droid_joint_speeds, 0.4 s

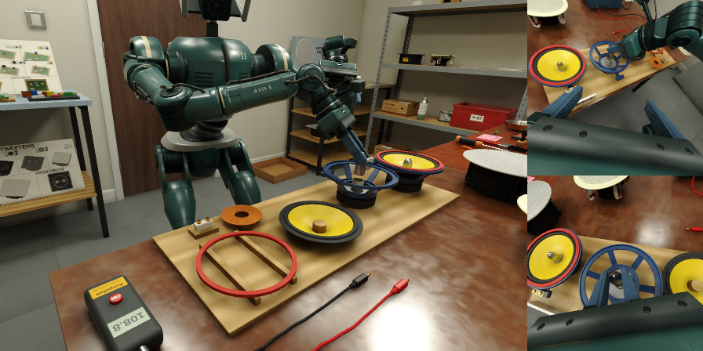R joints 77 -1 -71 74 47 -70 -143, 583 148 122, 55 39 -74, 58 -82 0, 22. L joints 23 59 15 143 -96 92 25, 371 244 218, 63 -41 -66, -49 -87 7, 110. Torso joints 244. Base. Camera 1054 -372 332, -81 46 -37, 48 88 4

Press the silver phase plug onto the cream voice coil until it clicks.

[-0.02, -0.01, -0.01, -0.01, -0.01, 0.02, 0.00, 0.89, 0.00, 0.00, 0.00, 0.00, 0.00, 0.00, 0.00, 0.00, 0.000, 0.000, 0.000, 0.000]
